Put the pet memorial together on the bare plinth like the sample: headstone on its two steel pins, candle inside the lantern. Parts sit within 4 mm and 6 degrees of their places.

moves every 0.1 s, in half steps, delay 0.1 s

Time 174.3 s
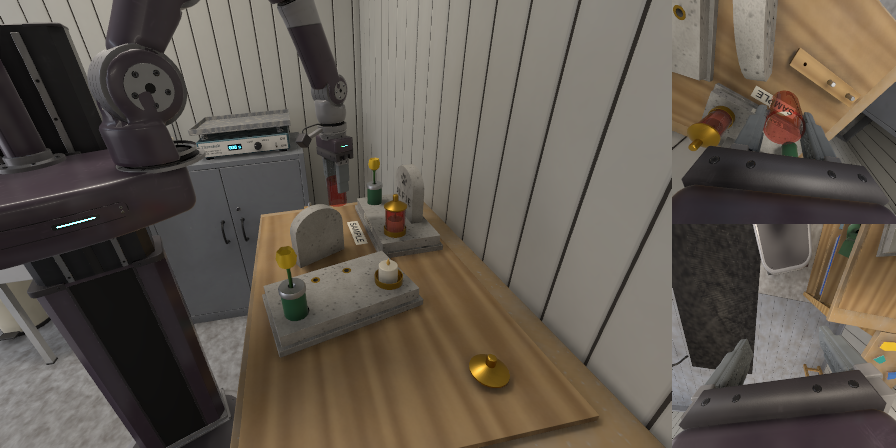C529 R408530282499600500587501549094e362428314 L498570437501600500447500585048e467454411

L529446411
L535470400
L537490392
L537504390
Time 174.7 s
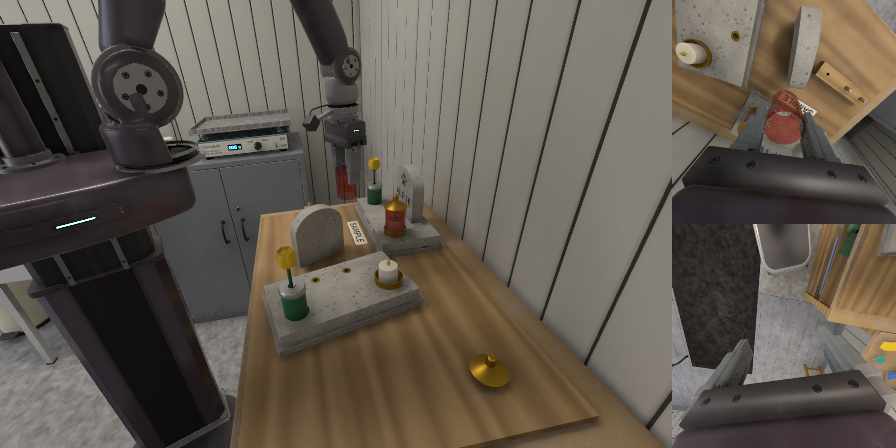C529 R408530282499600500587501549094e362428314 L506563417500600501447500585048e469447397

L535514391
L534520393498500499500
L536522394
L536524394
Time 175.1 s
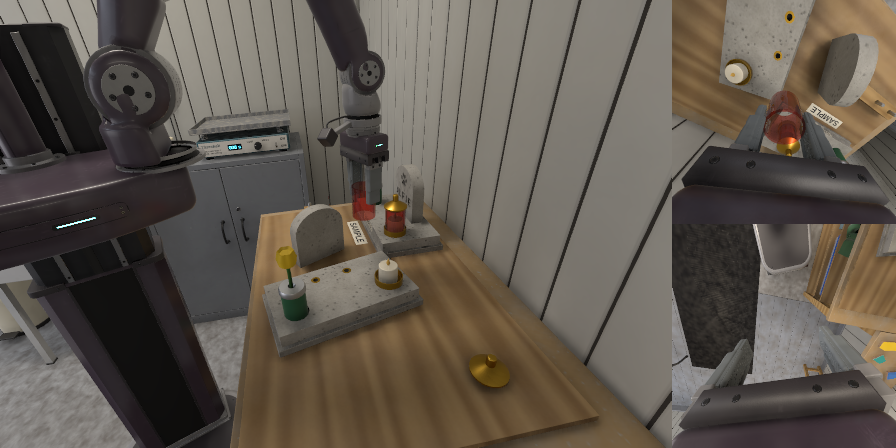C529 R408530282499600500587501549094e362428314 L514566395500600501447499585048e475449385

L532528401
L526530414
L519526439
L511520461
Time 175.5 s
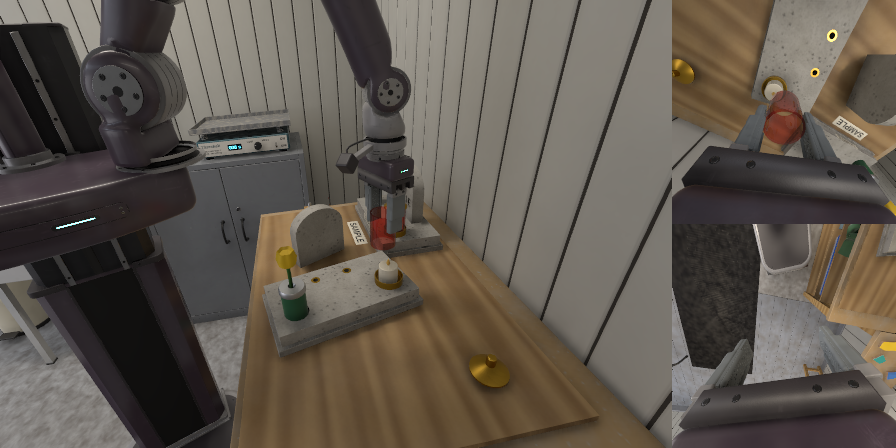C529 R408530282499600500587501549094e362428314 L520572377500600500448500585048e482454375

L503510482
hold
hold
hold
hold
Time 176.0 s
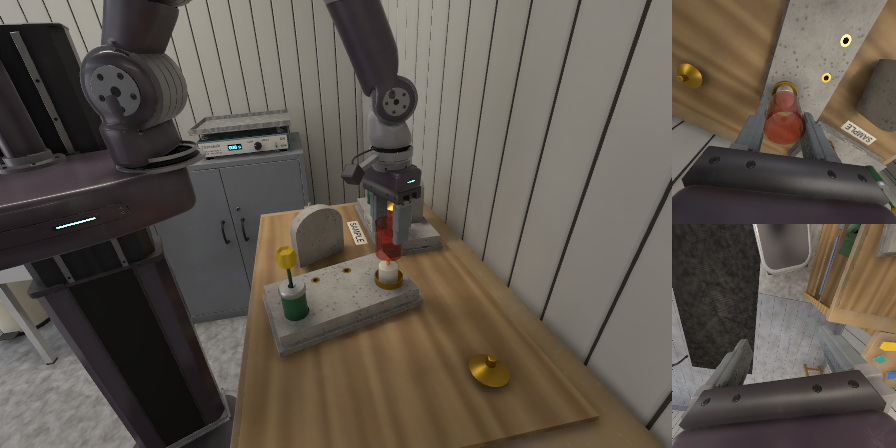C529 R408530282499600500587501549094e362428314 L521573375500600500447500585048e483455374

hold
hold
L497512503
L498526506
L499540504
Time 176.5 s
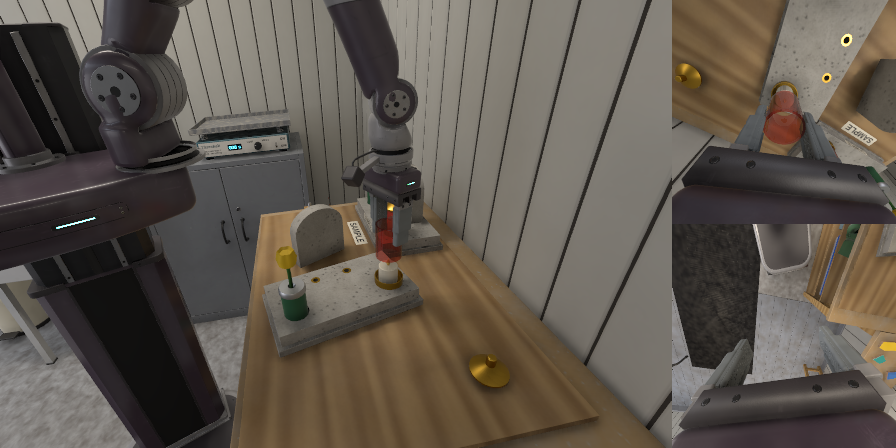C529 R408530282499600500587501549094e362428314 L521576375500600500447500585048e484457374

L498544501
L496540501
L496534501
L494526500
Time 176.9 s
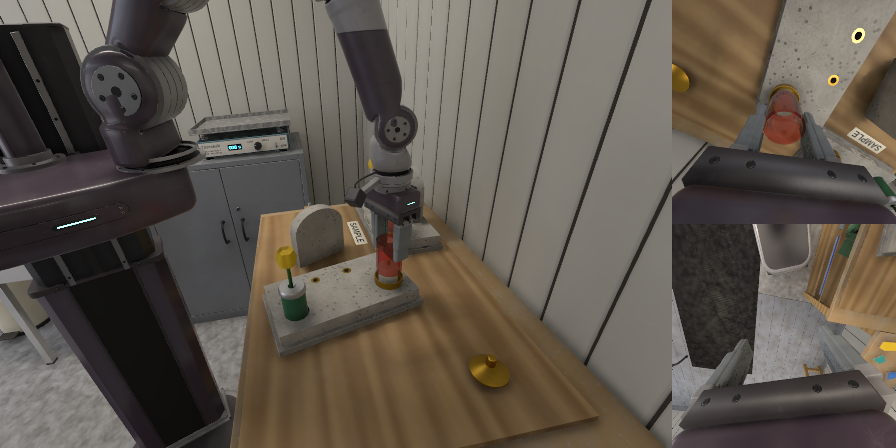C529 R408530282499600500587501549094e362428314 L522584375500600500447500585048e487462375

L496518501
L496516501
L498516501
L498510501
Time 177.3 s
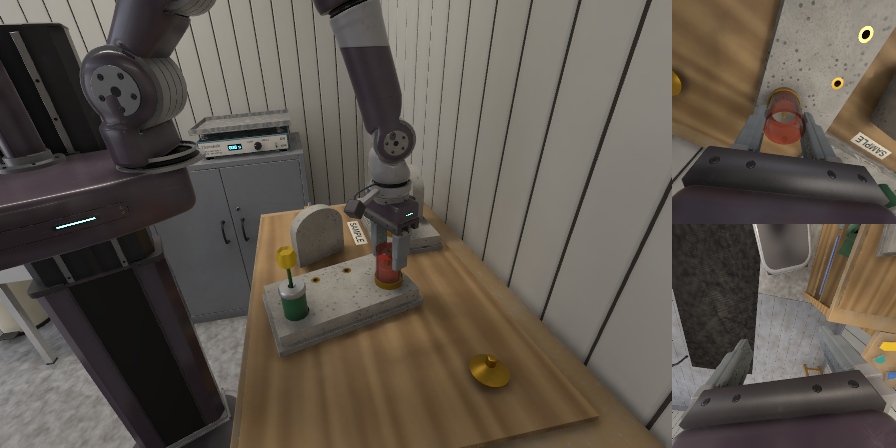C529 R408530282499600500587501549094e362428314 L521589375500600500447500585048e490467375

hold
hold
L496500501500500500514
hold
hold
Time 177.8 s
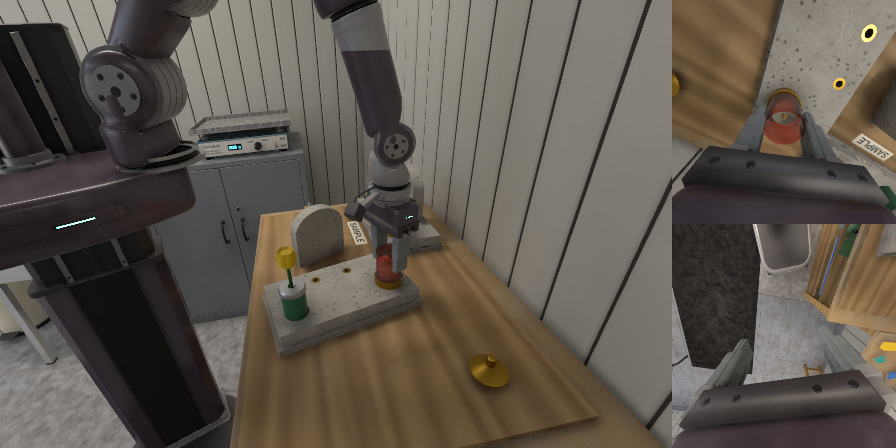C529 R408530282499600500587501549094e362428314 L521589375500600499447500585062e490467375

hold
hold
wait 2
L498482501
L498460499
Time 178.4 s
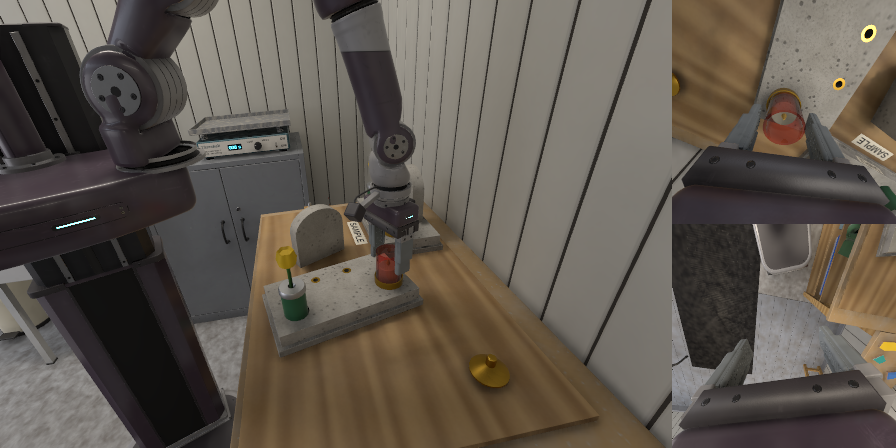C529 R408530282499600500587501549094e362428314 L522588375500600500447500585062e490466375

L505432491500502500500
L513418475500504500500
L531434449500508500500
L549466422500510500500
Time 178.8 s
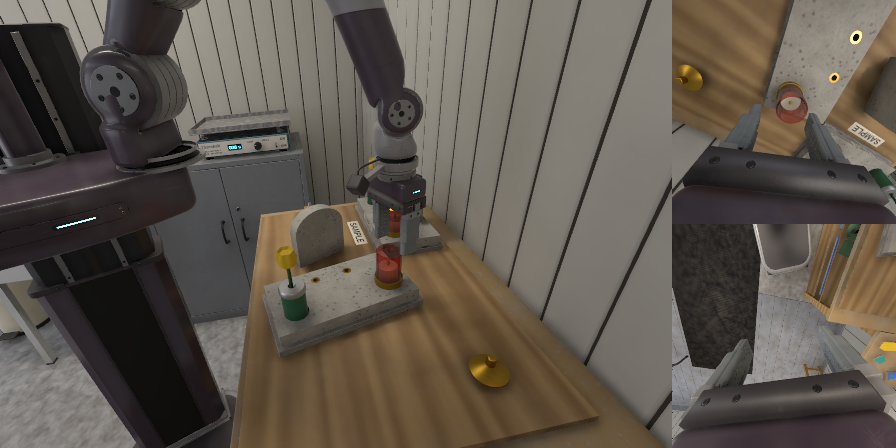C529 R408530282499600500587501549094e362428314 L524575372500600500449500586062e485459373

L559500409499512502500
L560524407499512502476
L554542413500510500500
L551552417499510498500
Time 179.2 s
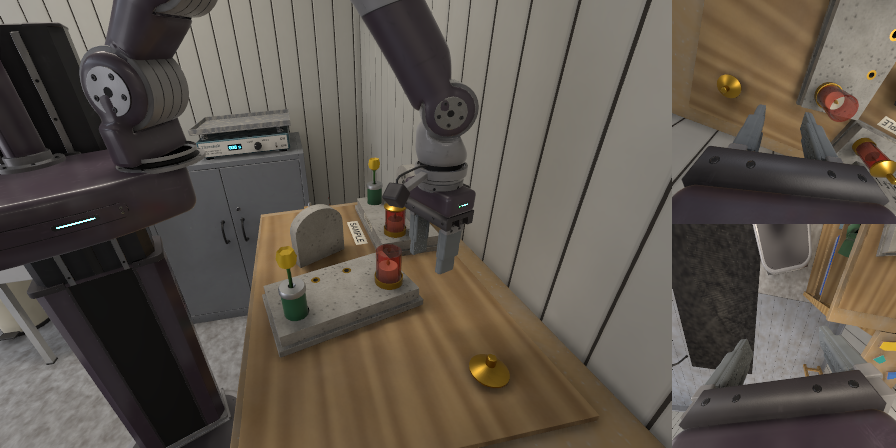C529 R409530282499600500587501549094e362428314 L538577351499600501457499590038e491466360

L548560420499510498500
L547564422499510498500
L541564428499510498500
L536560439499508498500
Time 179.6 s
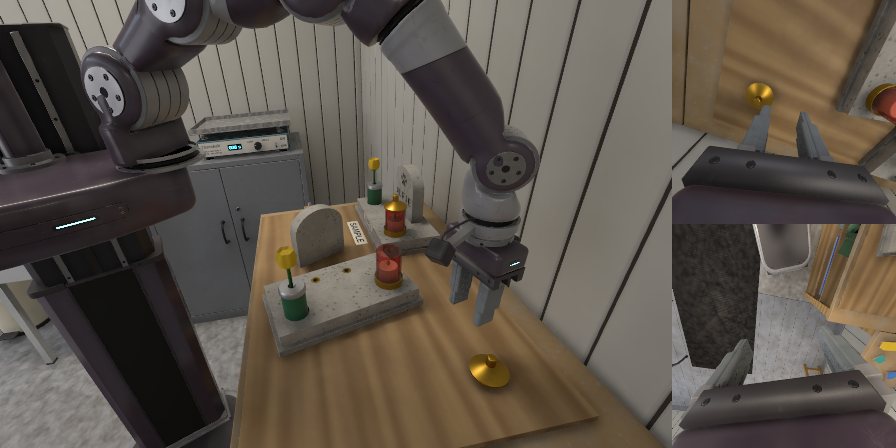C529 R408530282499600500587501549094e362428314 L548588337499600501463499593038e496479352

L525546457499506498500
L511530474
L501512490499502498500
hold
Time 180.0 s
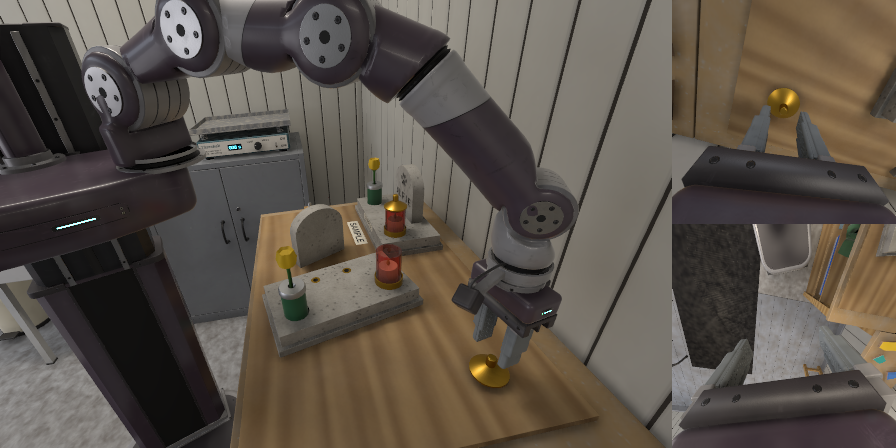C529 R408530282499600500587501549094e362428314 L553597328499600501466499594038e499495346

L496500501
L496500501
hold
hold
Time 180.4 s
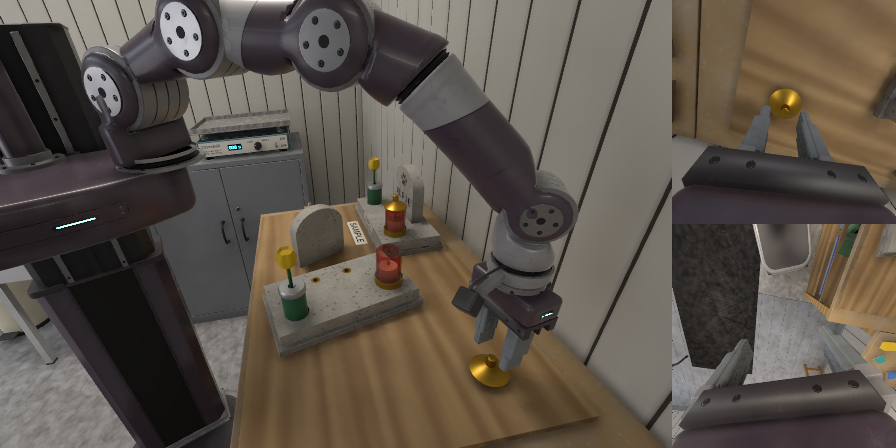C529 R408530282499600500587501549094e362428314 L553597328500600500466499594038e499495346

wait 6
L493496502
hold
hold
hold
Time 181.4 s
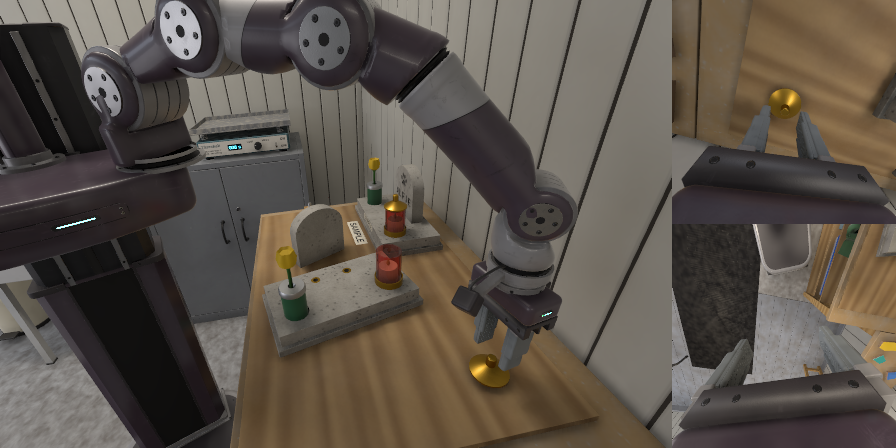C529 R408530282499600500587501549094e362428314 L553597328500600500466500594038e499495346

L495506505
L494516507
L494524507
L493528504
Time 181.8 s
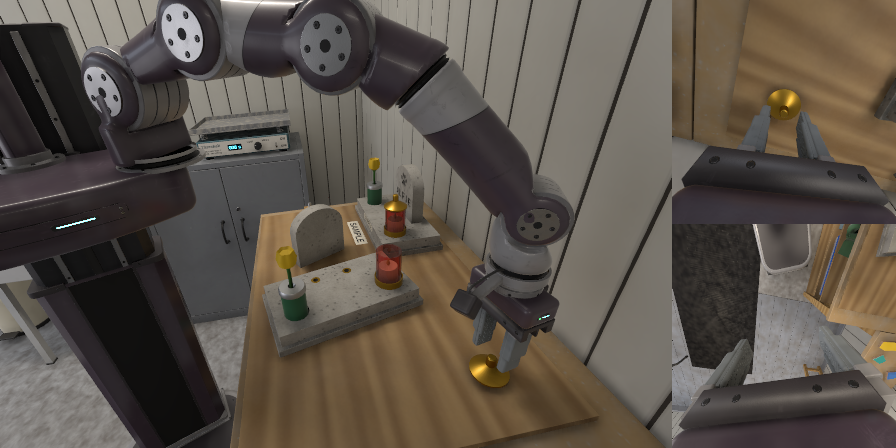C529 R408530282499600500587501549094e362428314 L553600329500600500466499594038e500497347

L493524502
L494514500
L494504500
hold
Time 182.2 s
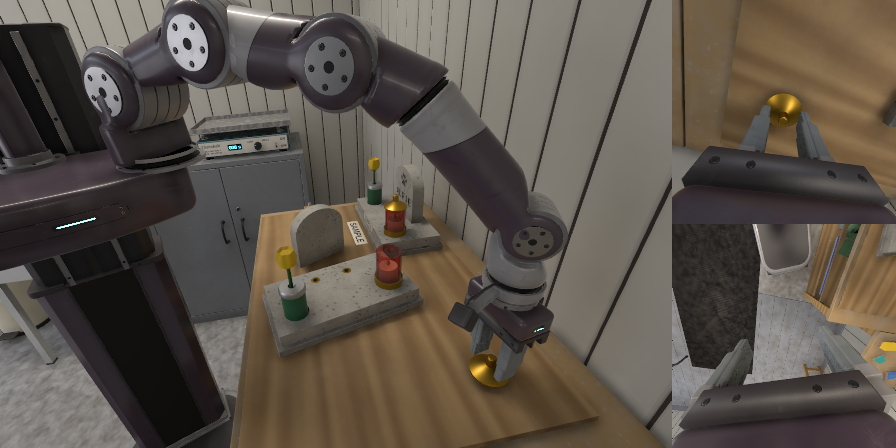C529 R408530282499600500587501549094e362428314 L553604329500600500466499594038e500501347

L495498503500500500471
hold
hold
L493496502498500499495
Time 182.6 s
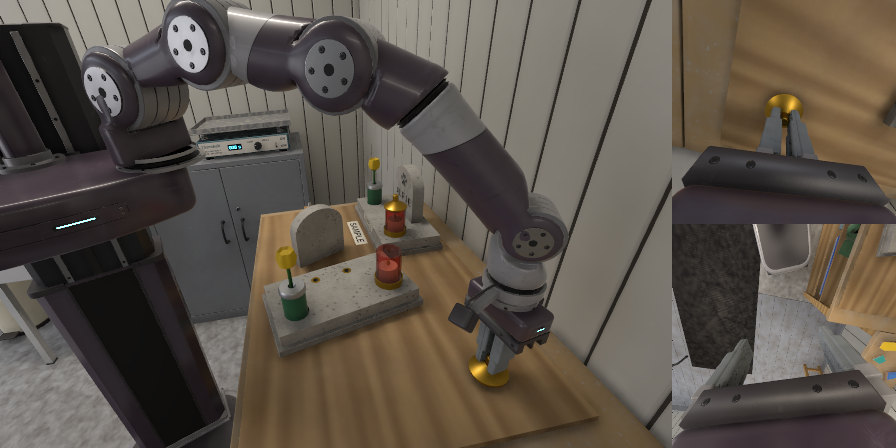C529 R408530282499600500587501549094e362428314 L553604329499600501466499594013e500501347

hold
hold
L493498502500500500504
hold
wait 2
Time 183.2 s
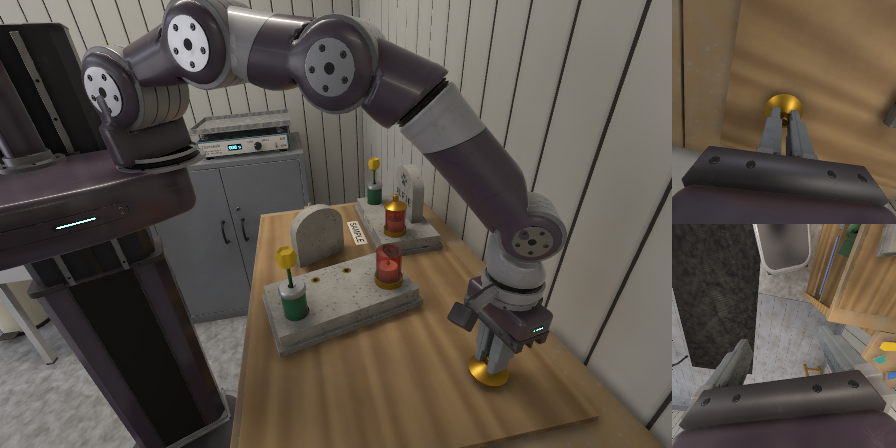C529 R408530282499600500587501549094e362428314 L553604329499600500466500594013e500501347

hold
L493482504
L492462508
L481442524
L467430543
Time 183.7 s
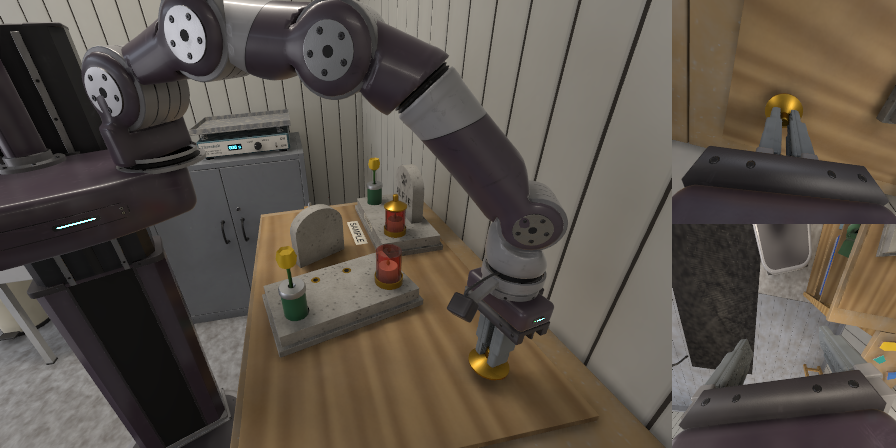C529 R408530282499600500587501549094e362428314 L552598331500600500466500594013e499493348

L457426558
L450432567502500501500
L448438573
L448442575
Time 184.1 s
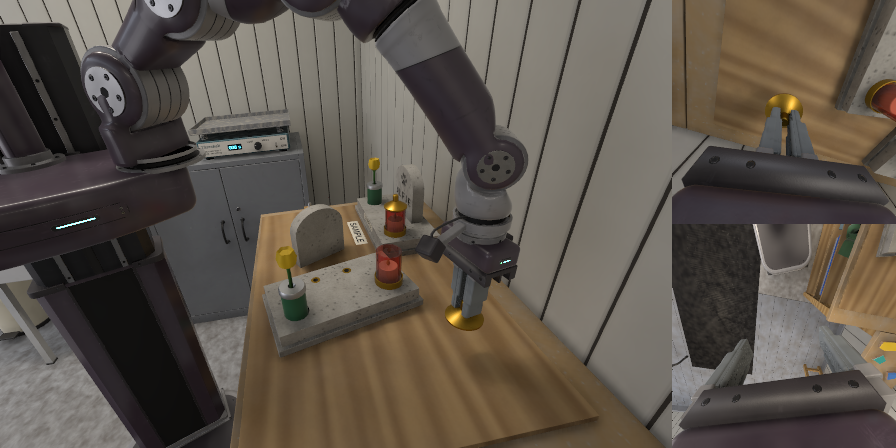C529 R408530282499600500587501549094e362428314 L544585342501600500466500594013e496478353

L448444575
L445446576500500500500
L443450577
L442458581
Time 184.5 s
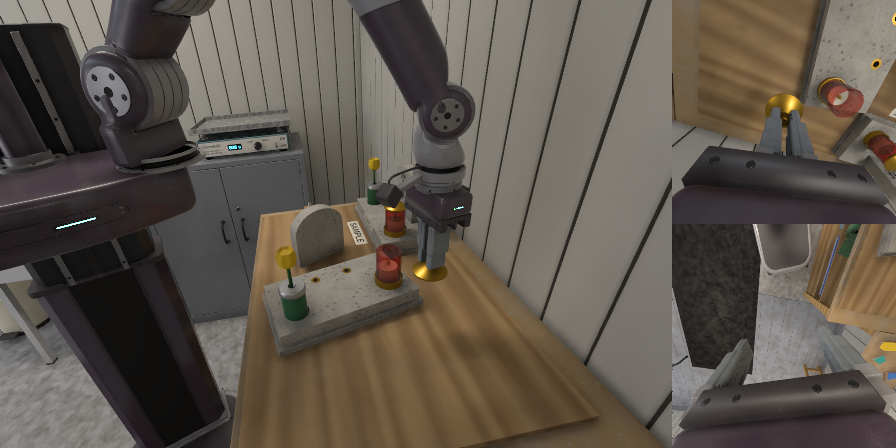C529 R408530282499600500587501549094e362428314 L534574357501600500467501594013e488463363

L445474578
L449488571
L460496553
L473498536
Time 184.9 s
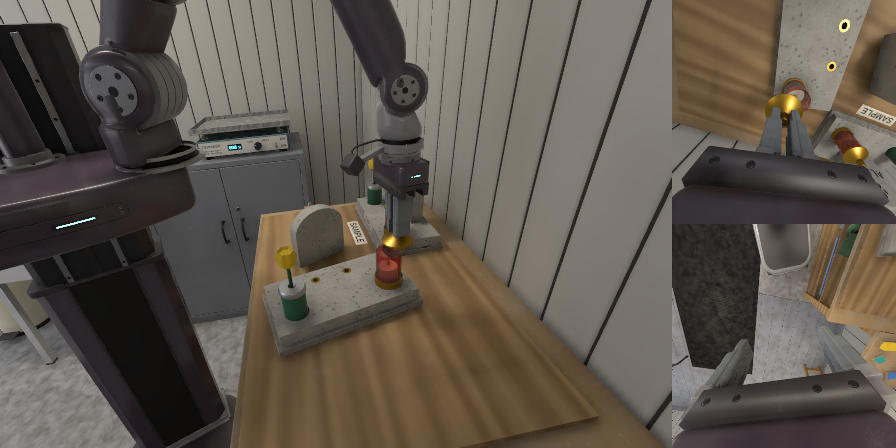C529 R408530282499600500587501549094e362428314 L523569372501600499466501594013e481454372

hold
L492500506
hold
hold
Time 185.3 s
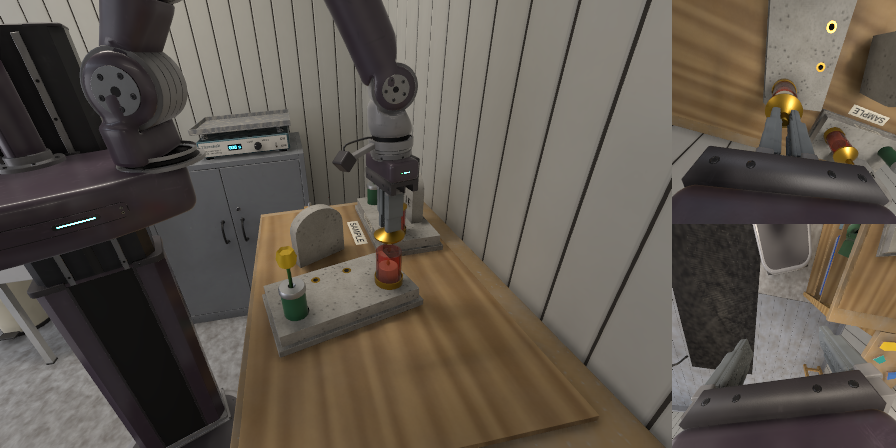C529 R408530282499600500587501549094e362428314 L521569375500600500467500594013e480453374

hold
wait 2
L497514503
L497528503
L497530503
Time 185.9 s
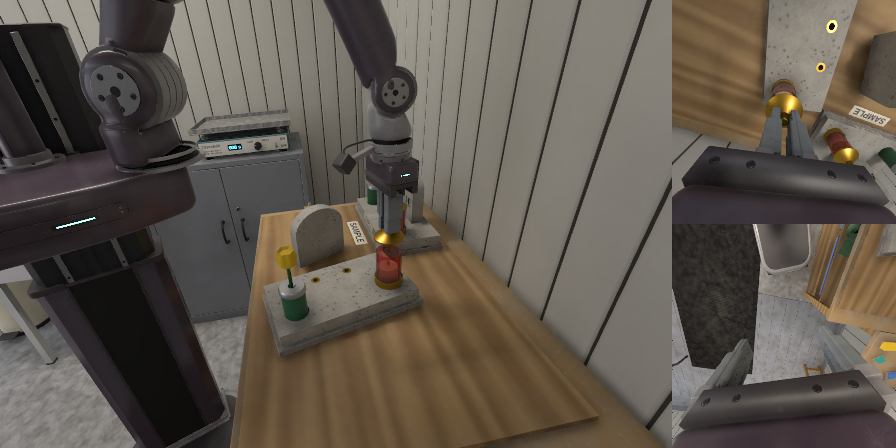C529 R408530282499600500587501549094e362428314 L521572375500600500467500594013e482455374

L498520501
L496516501
L496514501
L496512501
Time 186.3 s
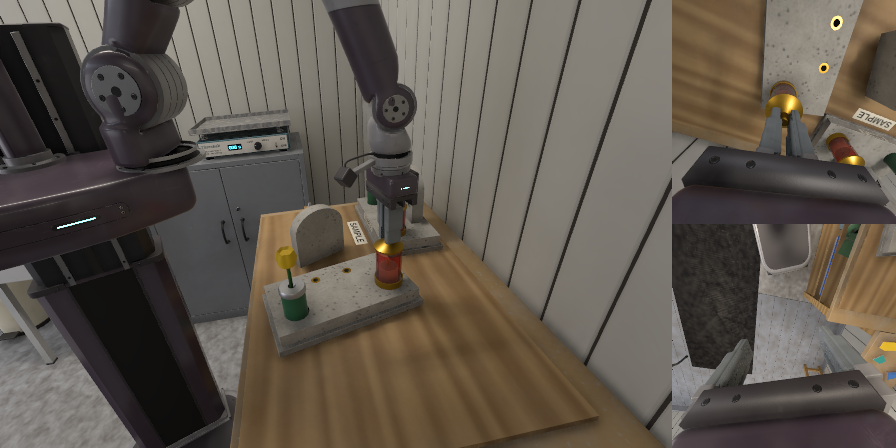C529 R408530282499600500587501549094e362428314 L521577375500600500466500594013e484458374

L498510501
L498506501
hold
L496500501
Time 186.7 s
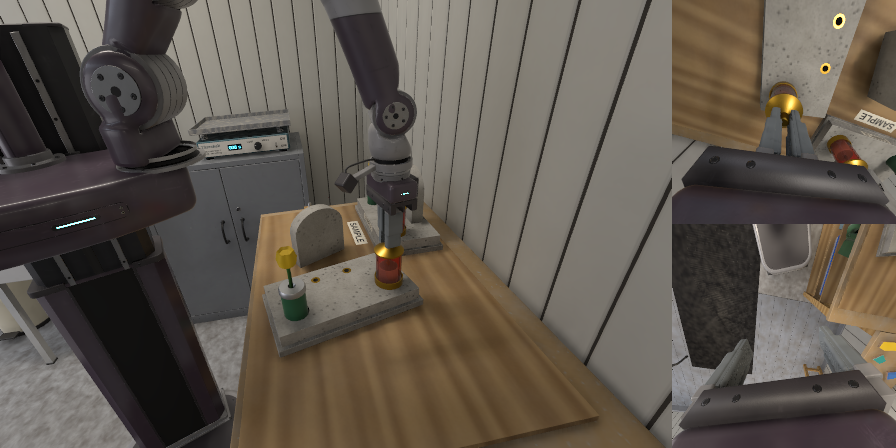C529 R408530282499600500587501549094e362428314 L521578375500600500466500594013e485459375

hold
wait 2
L496500501500500500514
hold
hold
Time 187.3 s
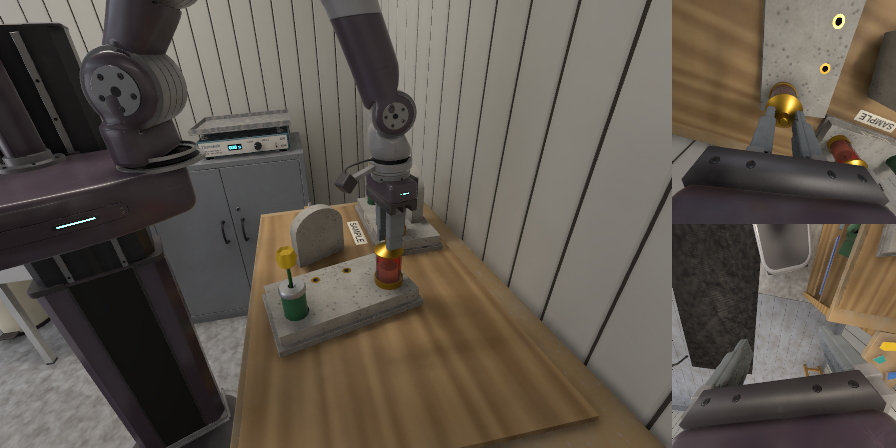C529 R408530282499600500587501549094e362428314 L521578375500600500467500594027e485459374

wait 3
L498482501
L495464505
L485444523
L473440544
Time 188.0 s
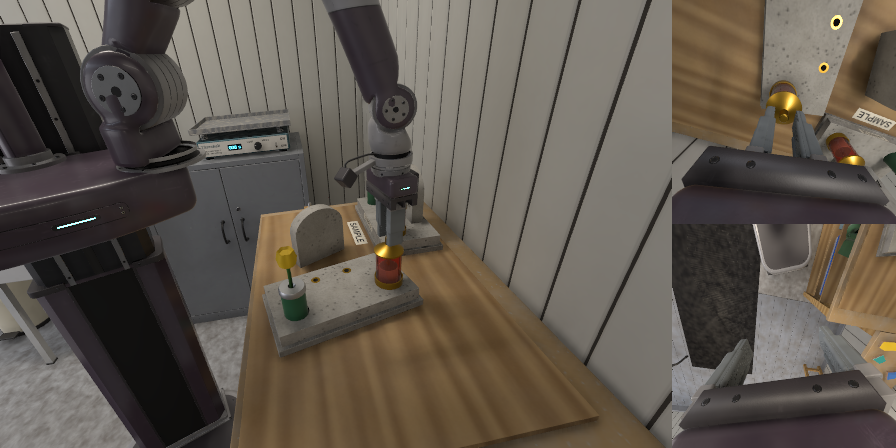C529 R408530282499600500587501549094e362428314 L521573376500600500467500594027e481454376

L462458570
L454482589
L450498598
L449502600
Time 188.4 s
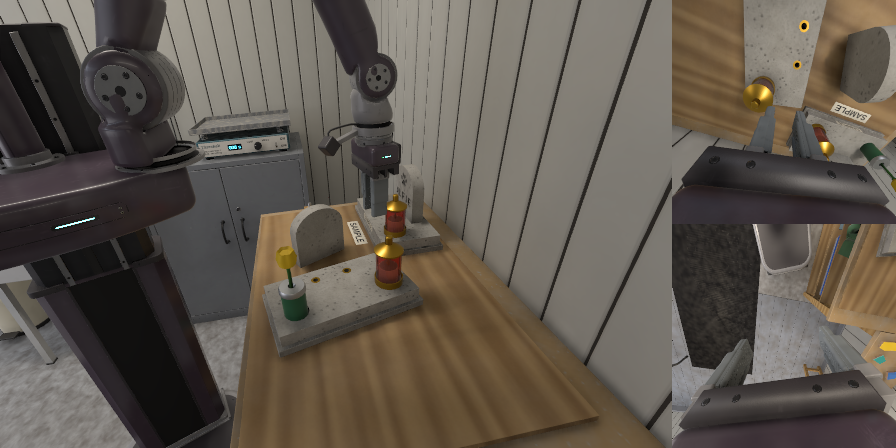C529 R408530282499600500587501549094e362428314 L513566391501600500466501594027e474449385

L445506599
L445506599
L445506601
L447508599502498501500
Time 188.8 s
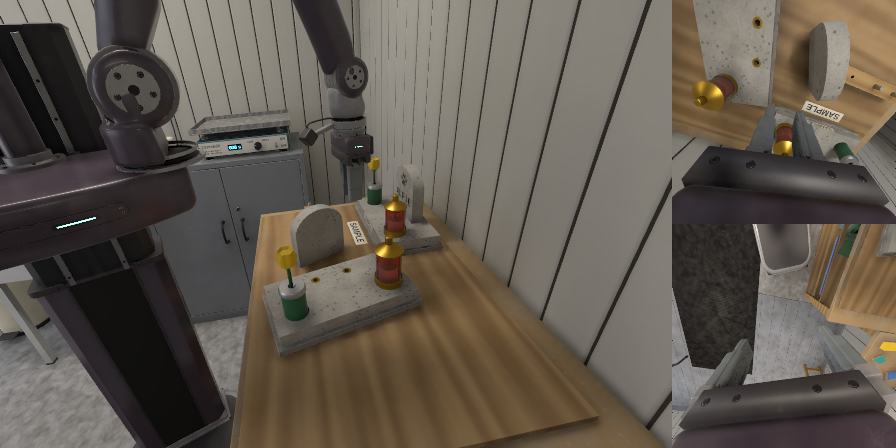C529 R408530282499600500587501549094e362428314 L503567411501600499467501594027e469449397

L447512599
L447518599
L450528598
L451538594502500501511
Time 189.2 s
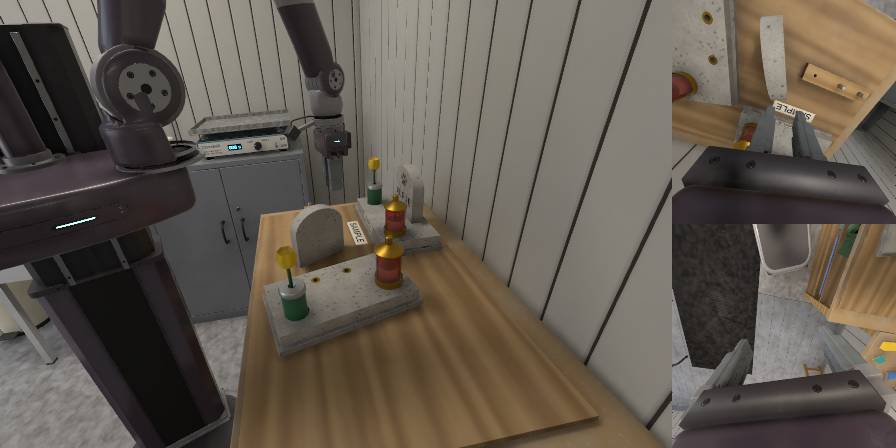C529 R408530282499600500587501549094e362428314 L494569429501600500466501594027e465451406

L452546590
L452552588
L452554588
L453554585
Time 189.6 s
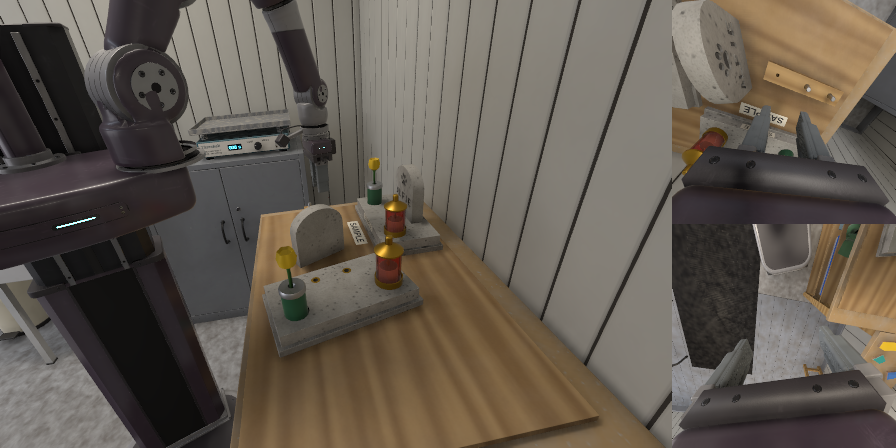C529 R408530282499600500587501549094e362428314 L483579449500600499466501594038e461462424

L457556577
L462554568
L472544548
L484530527
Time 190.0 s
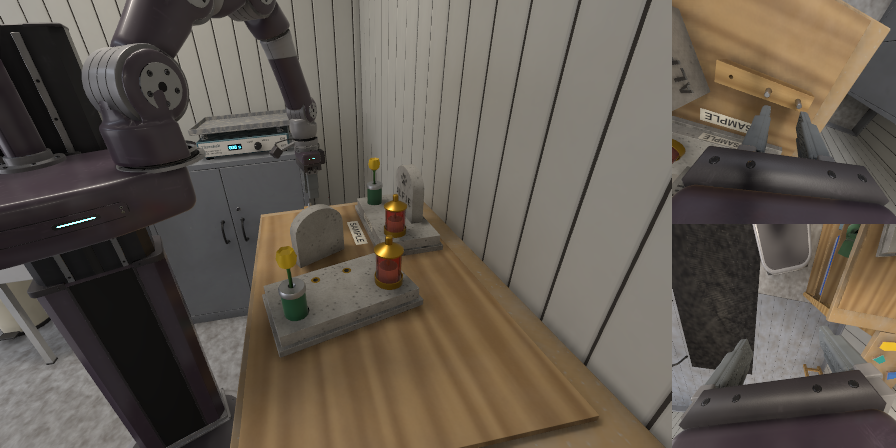C529 R408530282499600500587501549094e363428314 L476590464500600500466500594038e457473434

L490516512
L495506505
hold
hold
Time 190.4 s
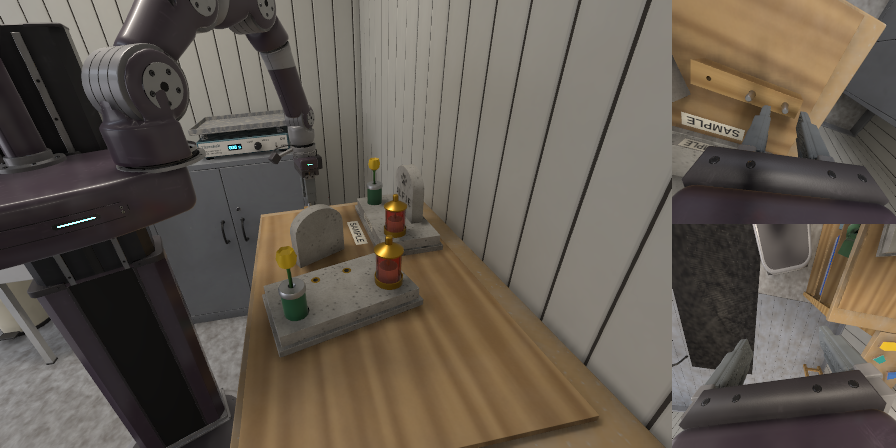C529 R408530282499600500587501549094e363428314 L475593467500600500466500594038e457475435

hold
hold
hold
L496502501
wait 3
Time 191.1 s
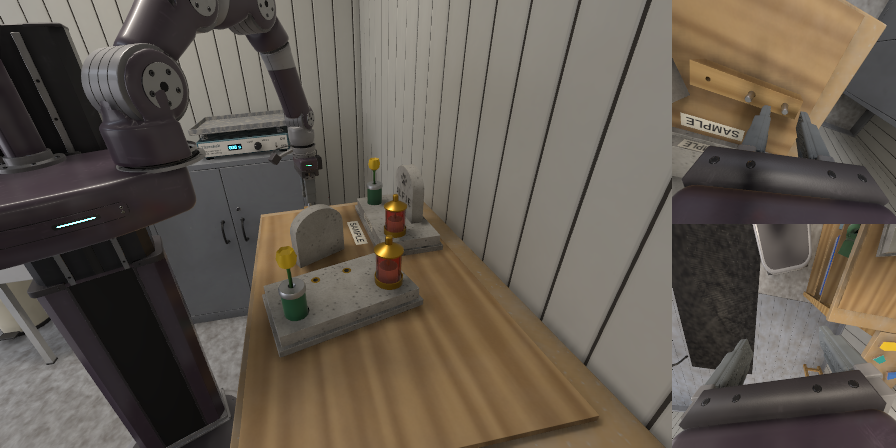C529 R408530282499600500587501549094e363428314 L474593467500600501466500594038e457476435

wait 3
L498510501
L497520503
L498532501
L498536501
L496530499
